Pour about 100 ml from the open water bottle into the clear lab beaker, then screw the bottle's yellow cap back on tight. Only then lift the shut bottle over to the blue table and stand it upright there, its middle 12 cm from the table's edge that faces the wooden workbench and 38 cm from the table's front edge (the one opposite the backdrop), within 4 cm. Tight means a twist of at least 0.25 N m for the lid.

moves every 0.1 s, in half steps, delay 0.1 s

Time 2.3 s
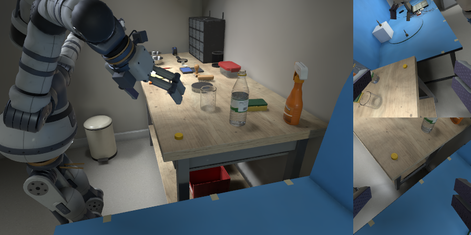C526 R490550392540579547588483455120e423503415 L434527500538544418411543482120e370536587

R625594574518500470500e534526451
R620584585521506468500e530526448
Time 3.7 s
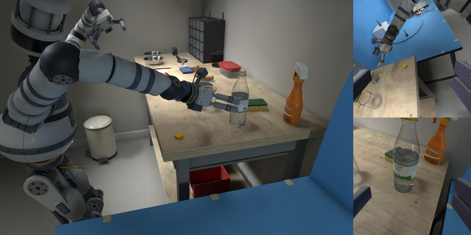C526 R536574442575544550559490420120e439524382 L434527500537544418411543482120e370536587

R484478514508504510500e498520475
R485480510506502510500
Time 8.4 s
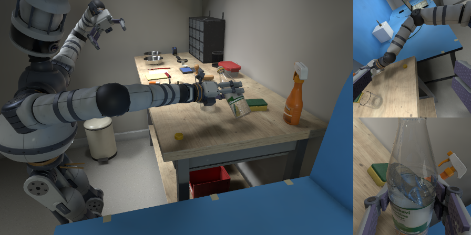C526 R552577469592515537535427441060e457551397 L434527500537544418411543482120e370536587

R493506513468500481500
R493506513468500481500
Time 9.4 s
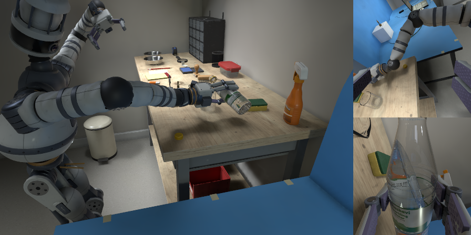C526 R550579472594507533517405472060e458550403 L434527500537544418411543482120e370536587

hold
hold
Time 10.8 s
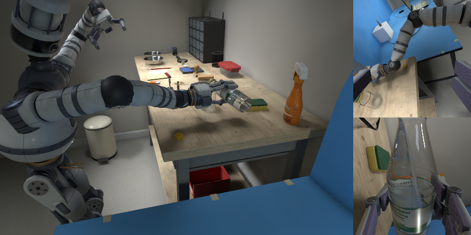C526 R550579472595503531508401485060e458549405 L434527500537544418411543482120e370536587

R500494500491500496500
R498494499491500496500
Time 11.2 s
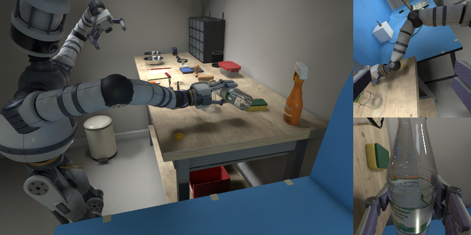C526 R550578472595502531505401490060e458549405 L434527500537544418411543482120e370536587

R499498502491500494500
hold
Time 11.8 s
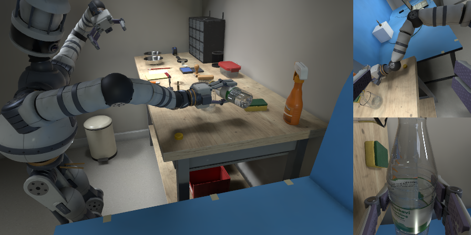C526 R550577472595500531501400496060e458548406 L434527500537544418411543482120e370536587

hold
hold
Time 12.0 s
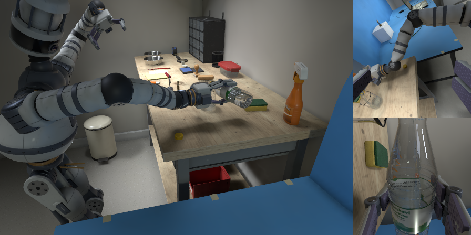C526 R550577472595500531501400496060e458548406 L434527500537544418411543482120e370536587

hold
hold
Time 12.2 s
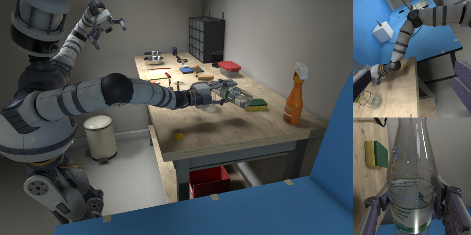C526 R550577472595500531502400496060e458548406 L434527500537544418411543482120e370536587

hold
hold
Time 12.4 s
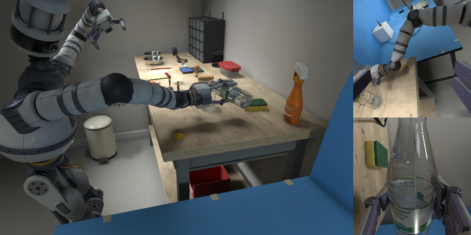C526 R550577472595500531502400496060e458548406 L434527500537544418411543482120e370536587

hold
hold
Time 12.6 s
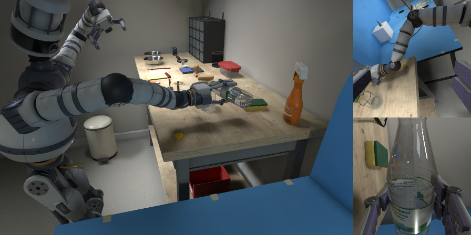C526 R550577472595500531502400496060e458548406 L434527500537544418411543482120e370536587

hold
hold
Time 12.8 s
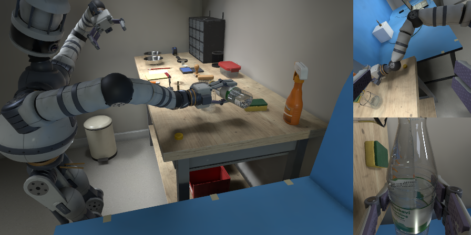C526 R550577472595500531502400496060e458548406 L434527500537544418411543482120e370536587

R500500500507500504500
R500502500516500510500
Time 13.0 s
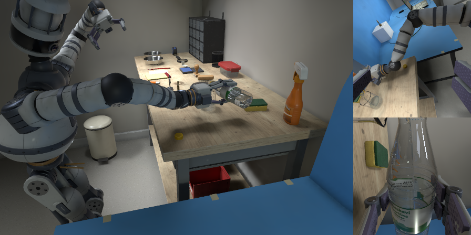C526 R550577472595500531502400496060e458548406 L434527500537544418411543482120e370536587

R496504499525498517500
R490504497528498518500
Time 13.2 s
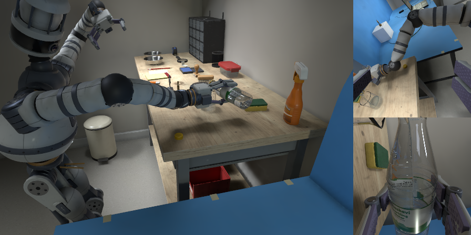C526 R550578472595502531505401491060e458548405 L434527500537544418411543482120e370536587

R473502493532496521500
R455498490531494523500
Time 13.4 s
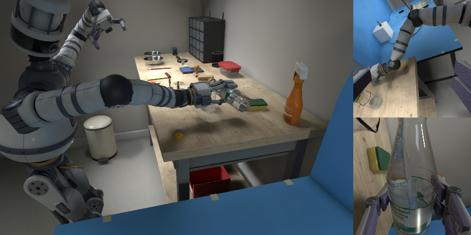C526 R549578472594505532512402481060e458549403 L434527500537544418411543482120e370536587

R443492487531492525500
R441492489529492524500
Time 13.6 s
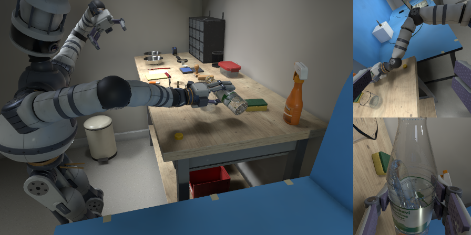C526 R545578471593509535520406471060e457548399 L434527500537544418411543482120e370536587

R441490489529490524500
R441492489529490524500 L501504498
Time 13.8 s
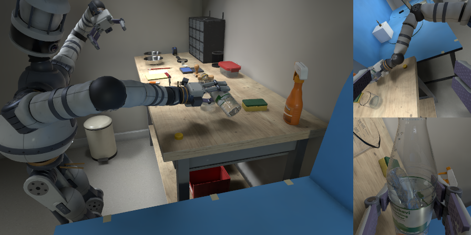C526 R539578470591514538529412462059e455546393 L434527500537544418411543482120e370536587

R439492488531490523500 L511522490495496503500
R437492488531492523500 L522544479490494508500
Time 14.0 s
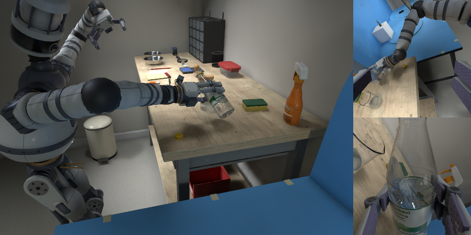C526 R533577468589517543538419455059e453545387 L434527500537544418411543482120e370536587

R439492490529492524500 L537570468485490510500
R439492490529490524500 L546586460482486514500
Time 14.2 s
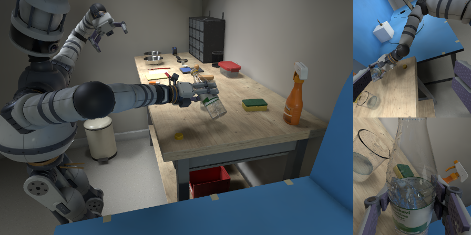C526 R527577467586519547545428448059e450546381 L436531498538542418411540479120e371537587

R439492490529490524500 L549596457479486515500
R439492488531490525500 L550598457478486515500e540512498
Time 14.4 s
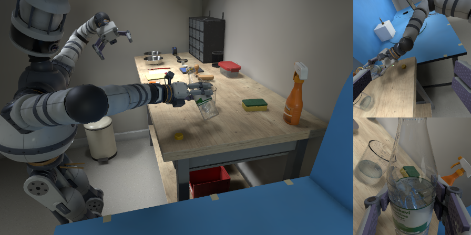C526 R521576466583522552553437443059e447546376 L441539494540539417410535473120e373538588

R435492487531490525500 L550600457478486515500e549508494
R433496487529488524500 L550598457479484515500e560500485
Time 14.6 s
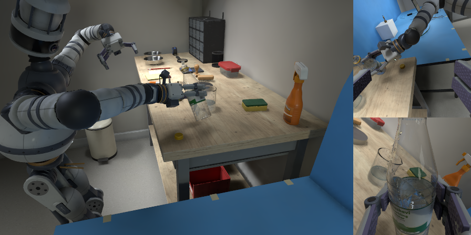C526 R515575465579524557559448438059e444547371 L446549490542535416410528467120e376539587

R427492487527484524500 L549596455480484513500
R423500486524480525500 L549600457480484513500
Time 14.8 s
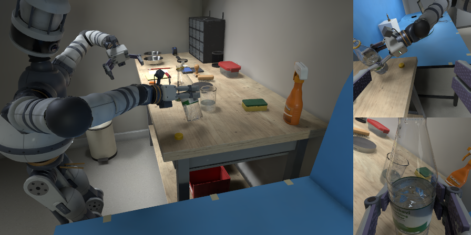C526 R508574463575524562565460436059e440549366 L451558486544531416410521461120e382539586

R417498484525478523500 L553598456479484515500
R415500484523476523500 L553594454480486513494
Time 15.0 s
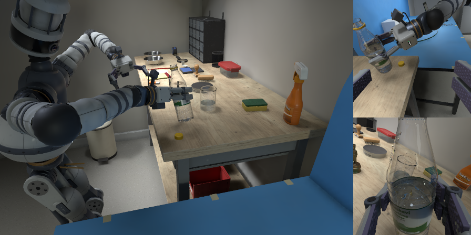C526 R501574462569525568572471437059e436550361 L456568481547527416412514455120e390539583

R415500486521474522500 L550578451485488510500
R419500487520474520500 L545558448490492508490
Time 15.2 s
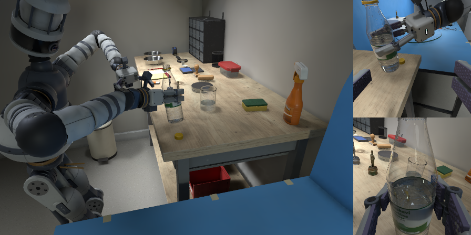C526 R492575460562524575579483441059e430553355 L461577477549523416413506450120e400540579

R430498490517478515500 L542538443495494505500
R450500493513484512500 L541526438498496501484
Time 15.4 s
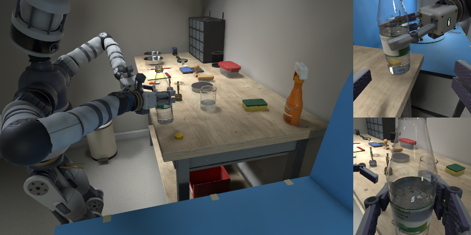C526 R484575458553523582585492447060e424554351 L466584472551522417415501448120e408543574

R474500497 L542520436
L540518436500500500496
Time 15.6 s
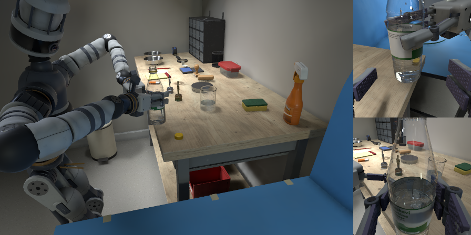C526 R479574457548521585588498452060e420555349 L470586466552521417415500447103e415544568

R498500499500498500500 L536514443
L529510454
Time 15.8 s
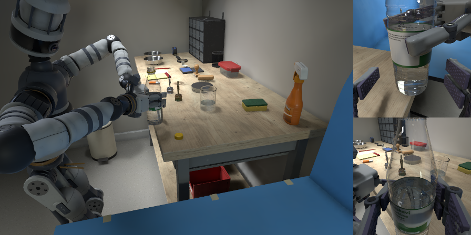C526 R478575457546521586588500453059e419555348 L474588460552521417415500447099e421544562

L518504472
hold
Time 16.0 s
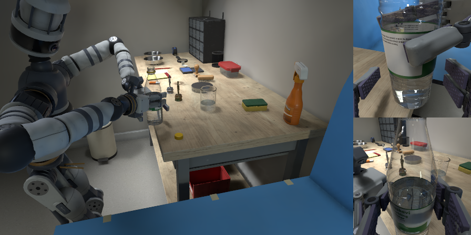C526 R478575457546521587588500453059e419554348 L477589456551521417415499447099e424546557

hold
L498500499500500500460
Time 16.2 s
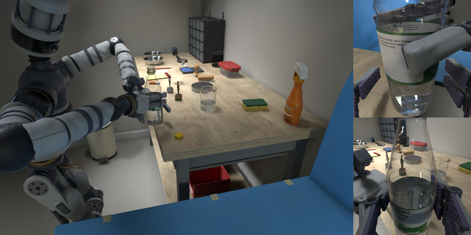C526 R478575457546521587589500453059e419554348 L478590453552521417415500447099e425546556

L500500500500500500460
L500500500500500500460
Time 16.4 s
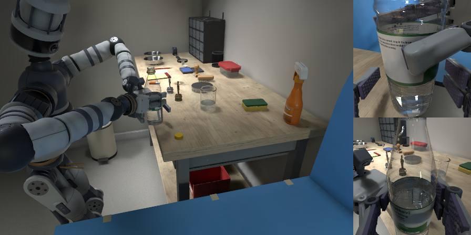C526 R478575457546521587589500453059e419554348 L478590453552521417415500447099e425545556

hold
L500500500500500500460
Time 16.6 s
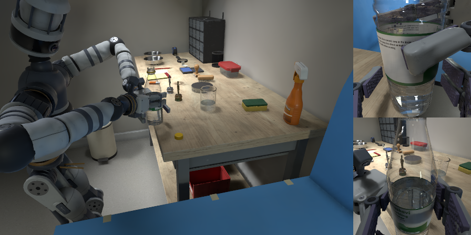C526 R478575457546521587589500453059e419554348 L478590453552521417415500447083e425546556

L498500499500500500460
L500500500500500500490
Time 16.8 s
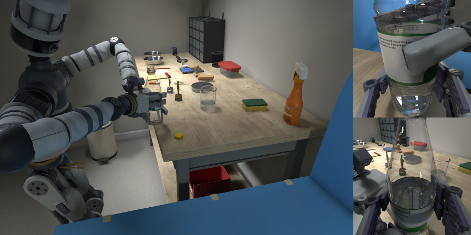C526 R478575457546521587588500453059e419554348 L478590453552521417415500447061e425546556

L500500500501500498490
L501500498501500498490
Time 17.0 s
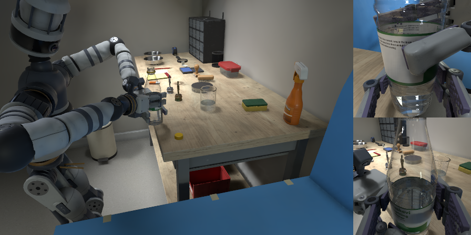C526 R478575457546521587589500453059e419554348 L478590453552521417415499447060e425546556

L499500498500500500490
L498500499500500500490e500492494
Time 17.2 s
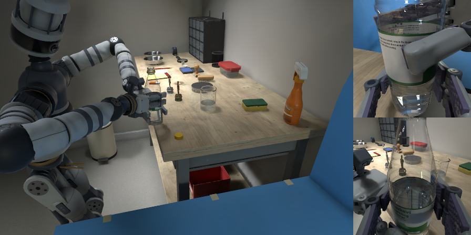C526 R478575457546521587589499454059e419555348 L478590453552521417415500447059e425546556

R499498502
hold
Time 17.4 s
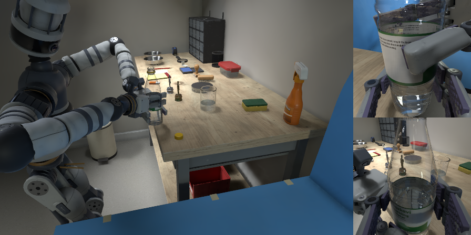C526 R478575457545521587589500454059e419554348 L478590453552521417415499447059e425545556

hold
hold
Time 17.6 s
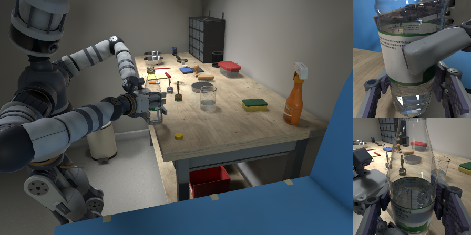C526 R478575457546521587589500453059e419554348 L478590453552521417415500447059e425545555

hold
R500500500500500500536
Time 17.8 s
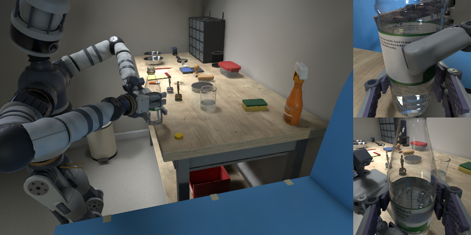C526 R478575457546521587589500454059e419554348 L478590453552521417415499447059e425545555

L501500498
hold
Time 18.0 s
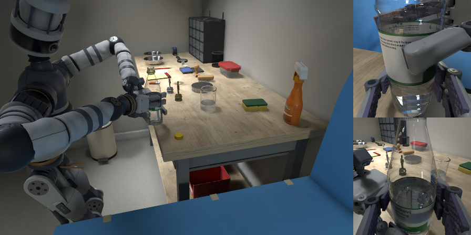C526 R478575457546521587589500453059e419554348 L478590453552521417415499447059e425545555

hold
R499498502
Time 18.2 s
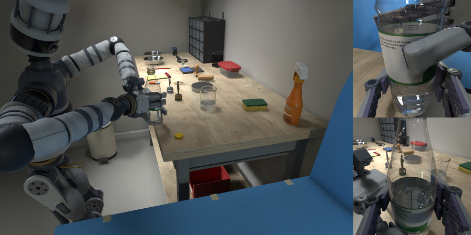C526 R478575457546521587589500453059e419554348 L478590453552521417415500447059e425545555

hold
hold
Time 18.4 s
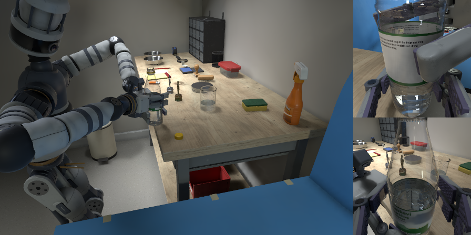C526 R478575457546521587589500454081e419554348 L478590453552521417415500447058e425545555

hold
R498498493
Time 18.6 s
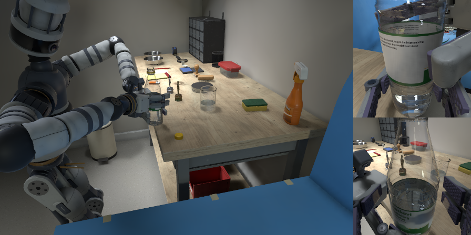C526 R478574457546521587589500454095e419554348 L478590453552521417415500447059e425545555

R492492483e477490492 Le500498500
R488484474e464498486
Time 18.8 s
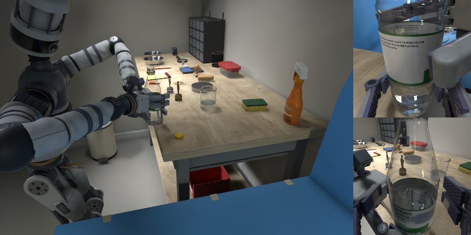C526 R478574457546521587589500454095e419554348 L478590453552521417415500447059e425545555

R486480467500502500497e462540480
R480472449496500501500e449594472
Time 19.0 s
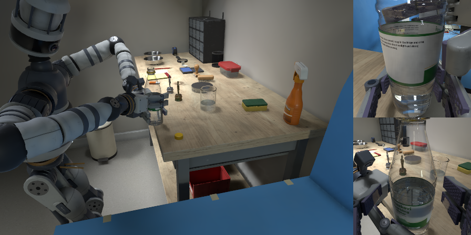C526 R477574455546521587589500454095e416554347 L478590453552521417415500447059e425545555

R473474431489496503493
R485486430472490505500
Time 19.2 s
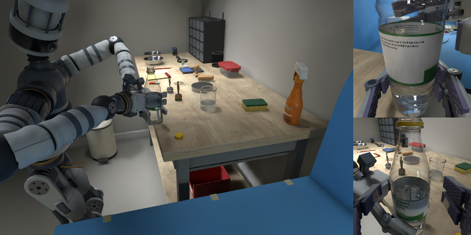C526 R475571450547522586588499452093e411561344 L478590453552521417415500447059e425545555

R514510440451488506495
R537532452436486508500e534412511
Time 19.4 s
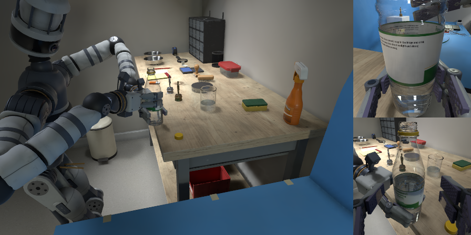C526 R473569442544528585589497455088e407571343 L478590453552521417415500447059e425544555

R547538456433486509495e552408522 L499500502e500500500
R545540464433484509500e567418536 L478500498500498500500e497486495
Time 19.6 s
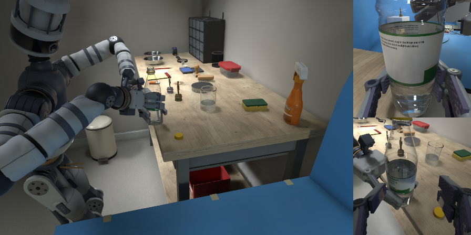C526 R476571437539546580591490460083e410563343 L478590453552521417415500447059e425544555

R544538474433482509495e576418549 L450494495501496498500
R543540486434480514500 L418512491500494500500
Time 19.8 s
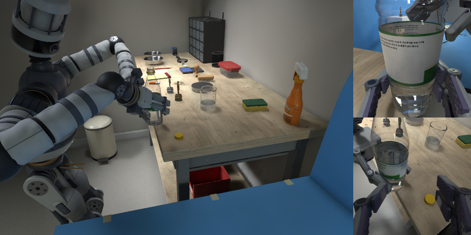C526 R480575434534563570594485468078e415556346 L477589453552520417415500447059e425543555

R540538496436480514494 L403526491500492500500
R539536502436478514500 L417558493500492500500
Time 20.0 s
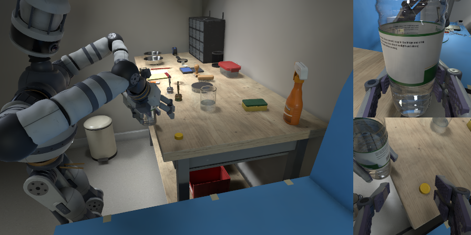C526 R485579432526578557596483478073e423548352 L470590452554520418417500445059e424540553

R540540506436476514494 L447592496e535560468
R544546514440472515500 L476614498
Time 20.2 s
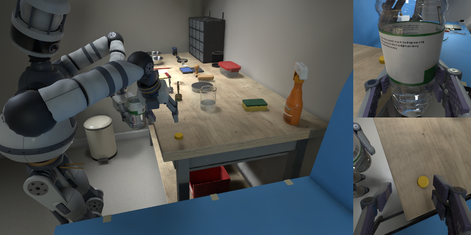C526 R488582432518589541598485490067e431540361 L461594452557520420419501442059e426540550

R546550522446468515496 L489614501500500500500
R540548523455470513500 L493600502
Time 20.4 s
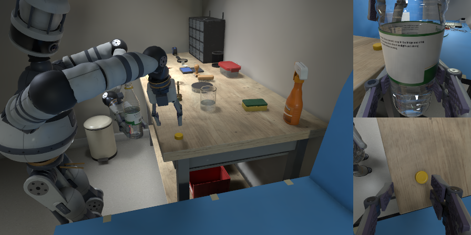C526 R492586433510597524599489502061e438534372 L458605451557520420419500442059e430549547

R532538519466476510500 L495576503502498501500
R520522511478486505500 L496542501
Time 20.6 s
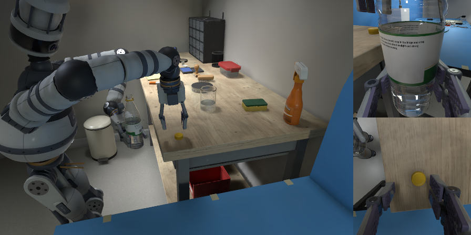C526 R496591436502600509599496514056e446533384 L457616451558520421419500441059e432559546

R509512504
L500502500
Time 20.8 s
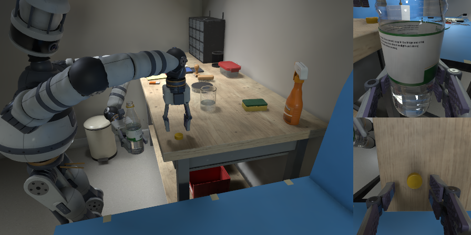C526 R498594437499600501598500520056e449534390 L457621451558520421419501441059e433564546

hold
R502502501
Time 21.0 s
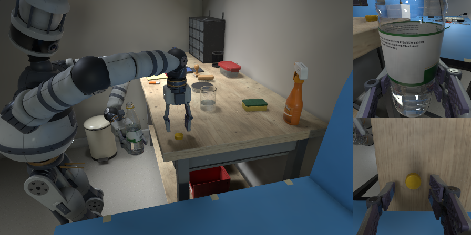C526 R498594437500600500598500521056e449533391 L457622451558521421419501441059e433564546

R502506501500500500497
R502520499500498500500
